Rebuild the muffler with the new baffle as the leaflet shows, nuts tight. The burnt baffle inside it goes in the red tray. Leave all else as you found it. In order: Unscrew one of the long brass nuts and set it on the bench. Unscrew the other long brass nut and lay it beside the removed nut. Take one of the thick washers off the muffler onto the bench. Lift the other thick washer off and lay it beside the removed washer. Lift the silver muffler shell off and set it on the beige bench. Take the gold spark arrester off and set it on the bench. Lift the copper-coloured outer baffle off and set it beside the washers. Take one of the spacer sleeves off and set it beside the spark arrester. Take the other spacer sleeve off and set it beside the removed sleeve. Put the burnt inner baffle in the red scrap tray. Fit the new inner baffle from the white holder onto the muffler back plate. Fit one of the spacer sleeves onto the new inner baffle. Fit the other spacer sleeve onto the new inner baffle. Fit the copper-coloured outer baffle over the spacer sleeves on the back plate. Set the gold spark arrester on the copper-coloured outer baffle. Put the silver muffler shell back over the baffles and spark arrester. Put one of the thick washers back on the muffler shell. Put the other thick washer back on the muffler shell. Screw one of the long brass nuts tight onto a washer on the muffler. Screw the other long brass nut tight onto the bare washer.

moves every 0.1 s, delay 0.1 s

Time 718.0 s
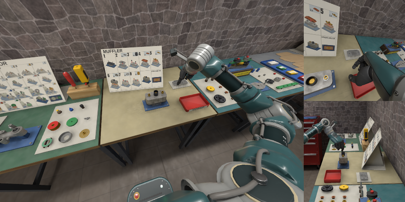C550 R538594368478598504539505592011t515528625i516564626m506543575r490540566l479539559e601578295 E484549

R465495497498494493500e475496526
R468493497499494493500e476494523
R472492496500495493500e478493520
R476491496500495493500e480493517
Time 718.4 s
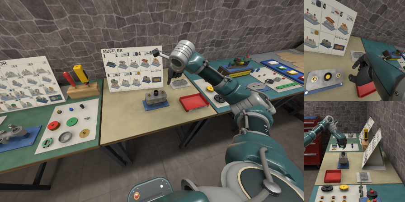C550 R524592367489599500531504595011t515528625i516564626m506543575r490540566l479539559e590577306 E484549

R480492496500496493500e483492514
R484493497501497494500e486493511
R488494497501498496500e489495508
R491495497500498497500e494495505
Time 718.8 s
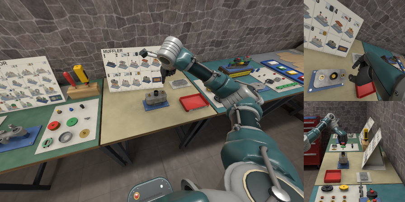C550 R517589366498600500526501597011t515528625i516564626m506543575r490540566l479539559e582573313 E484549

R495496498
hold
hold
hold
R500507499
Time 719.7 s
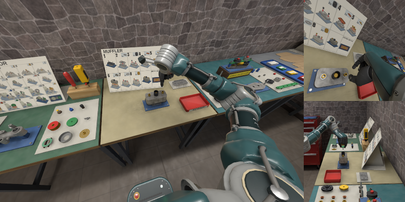C550 R516597366500600500526500597011t515528625i516564626m506543575r490540566l479539559e582575313 E484549

R502537499
R501528499
R500517499
R500508499
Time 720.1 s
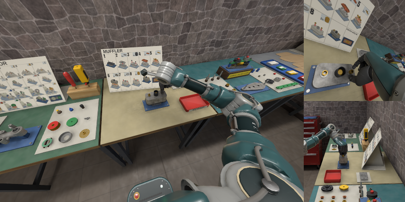C550 R518612366500600500527500596011t515528625i516564626m506543575r490540566l479539559e585582309 E484549

hold
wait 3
Rt499506500i500494500
hold
Rt500506500i501493500
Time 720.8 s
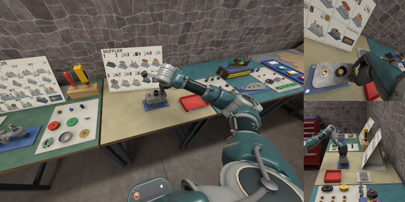C550 R518612366500600500527500596007t515531625i515562626m506543575r490540566l479539559e585582309 E484549

Rt500505500i500498500
Rt500505500i500498499
Rt501503499i501493498m500500499
Rt501509497i502487496m500500497r500500498l500500498
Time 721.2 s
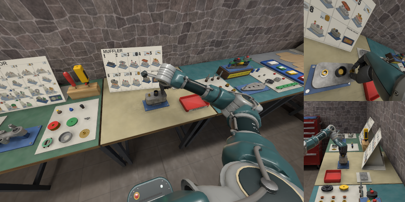C550 R518612366500600500527500596002t515535625i516560626m506544574r490540566l479539559e585582309 E484549

Rt501514495i503481494r500500497l501500497
R499500499500494500500t501516494i503481493m500500497
R499500499501484500500m500500497r500500497l501501497
R499500498501476500500t502516494i503483493m500500497r500500497e520491488
R499500498500473500500m500500497l500500498
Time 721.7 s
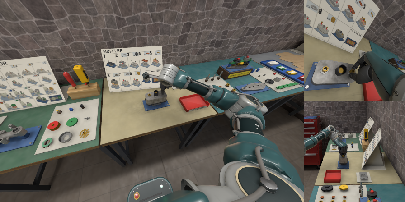C550 R518612367500600501506499600000t515535624i516558626m506544570r491540561l479540555e589580306 E484549

R499499499500473500500m500500497r500500497l500500498
R499499499500473501500
R499500499500473501500t501515495m500500497r499501497l500501498
R499500498500474500500
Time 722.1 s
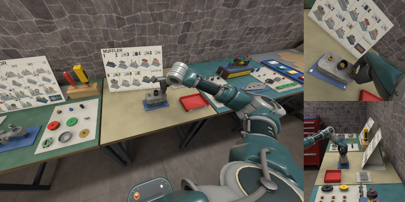C550 R518612367500600500466500594001t515535624i516558626m506544567r490540559l479540553e596577301 E484549

R499500498500474500500m500500497l500501498
R499500499500473500500
R499499499500476500500m500501497r500501499l500501499
R499500499501482500500
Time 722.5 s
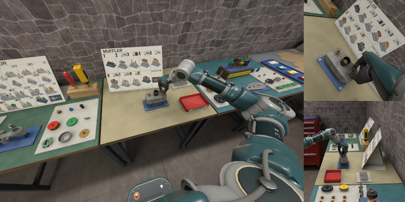C550 R517612367500600500434500575001t514535624i516557626m506544564r490541557l478541551e598576300 E484549

R499500499501488500500
Ri503484494r500501499
hold
hold
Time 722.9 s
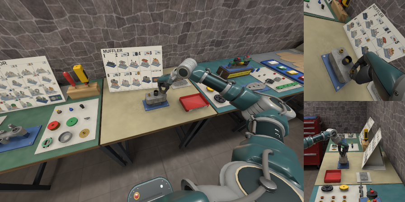C550 R517612367500600501426499567001t515535624i516557626m506545563r490542556l478542551e598576299 E484549

Rt501508498i501492498
Rt500499500i499500500
Ri499501500
Rt500498500i499501500
Rt500498500i500502500
Rt500498500i500503500
Rt501497499i500504499
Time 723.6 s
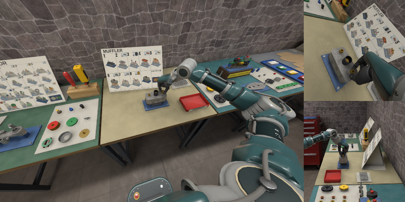C550 R517612367500600501426499567006t514532625i516560626m506545563r490542556l478542551e598576299 E484549

Rt501498500m500499503r500498502l500499502
Rt500499500m500499504r500499504l501497503
Rm500499508l501498505
R502499501t500501500r500499506l500499503
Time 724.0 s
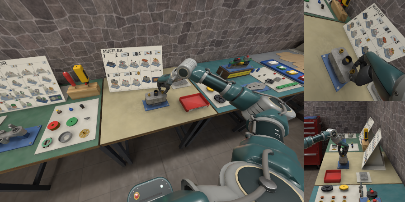C550 R517612367500600501426499567009t515529624i516563625m506544565r490541558l478540553e598576299 E484549

R507499505m500500504r500499505l500500502
R510499504m500500502r500499504l500500502
R510499498500501500500m500500502r500500502
R502499490500502500500m500500502r500500502l501500502
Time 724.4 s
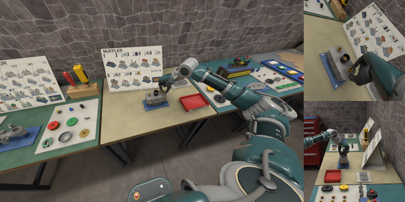C550 R521612368500600501426499567008t515530624i516563625m507543571r490540564l478539557e599575298 E484549

R488498481500503500500m500500502
R479499485500503500500m500500502l500500502
R476500498499503500500
R489499514500503500500i500496500l500500501e488501512
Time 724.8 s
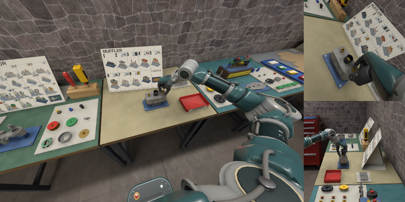C550 R516612364500600501429499571009t515530624i515565625m507543574r490540566l479539559e597576300 E484549

R507499521500503500500i500499500
R519499512500503500500
R523499498501504500500t493504499
R510500485501504500500t494506499
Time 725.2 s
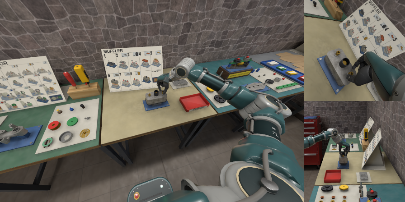C550 R519612370500600500433500574010t517528625i516563625m507543574r490540566l479539559e599575299 E484549

R490499477500503500500t499501500
R478499485500503500500
R476500500500502500500
R490499514500503500500i500495499
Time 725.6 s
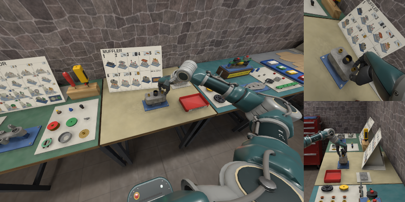C550 R517612364500600501436499577009t514531625i515567626m507543574r490540566l479539559e598575298 E484549

R510499520500503500500i500499500
R521499511500503500500
R523499496501504499500
R509500484500504500500t495505498
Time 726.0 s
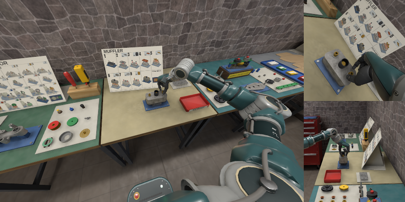C550 R520612370500600500441500580010t516528625i515563625m507543574r490540566l479539559e599575299 E484549

R488499478500503500500t499502499
R477499488500503500500
R475499502500502500500t501500500
R491499514500503500500i501495499
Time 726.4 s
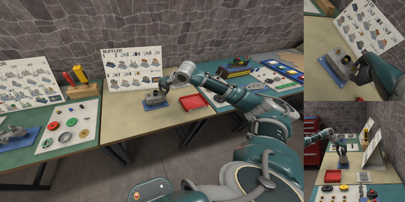C550 R515612364500600500445499583008t514531624i515565626m507543574r490540566l479539559e596577301 E484549

R512499518500503500500i500499500
R522499508500503500500
R522500494501504499500t493502500
R507500484500504500500t494505499
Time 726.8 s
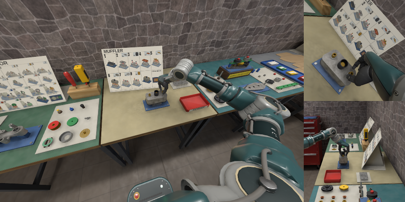C550 R520612369500600500449500586010t517528625i515563626m507543574r490540566l479539559e599576299 E484549

R486499480500503500500t499501500
R476499490500503500500
R476500504500502500500e484504515
R493499515500503499500i501496499
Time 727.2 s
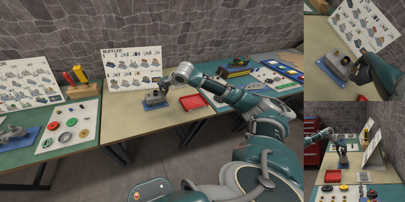C550 R516612364499600500453499588010t514530624i515567626m507543574r490540566l479539559e597577300 E484549

R514499517500503500500
R523499506500503500500
R522499492501504500500i499500500
R505499483501503500500t494505499
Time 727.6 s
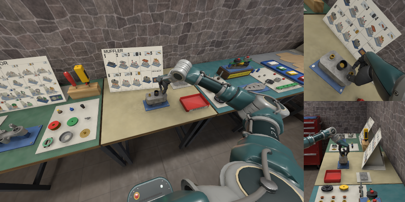C550 R519612369500600500457500590012t519526625i516563625m507543574r490540566l479539559e597576301 E484549

R484499481500503500500t499501500
R475499492500503500500
R477500506500503500500i501496499
R495499516500503500500i501496499
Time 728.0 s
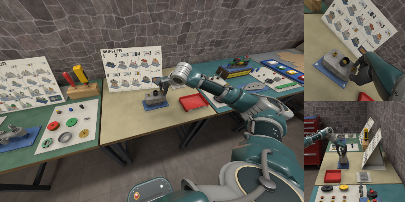C550 R516612364499600501462499592010t514530625i515567626m507543574r490540566l479539559e596577301 E484549

R516499515500503500500i500499500
R524499504500503500500
R520500490500504500500t494503499
R503500482500503500500t496505499
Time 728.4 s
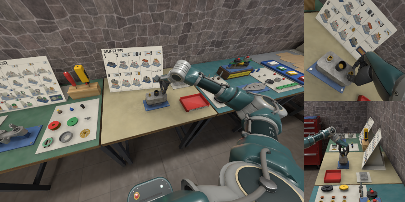C550 R520612369500600500466500594012t518526625i515563626m507543574r490540566l479539559e596577301 E484549

R483499483500503499500t499501500
R475499494500503499500
R478500508500503500500t501500500
R496499516500503500500i501496499e492499508
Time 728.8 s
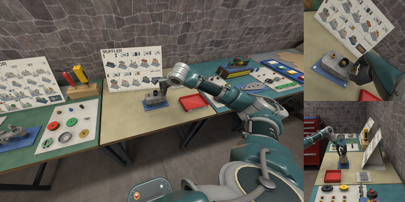C550 R516612364500600500471500596010t514530625i515567626m507543574r490540566l479539559e594578302 E484549

R517499514500503500500
R524499501500503500500
R520499487501504500500t494502499i500501500
R502499482501504500500t494505499
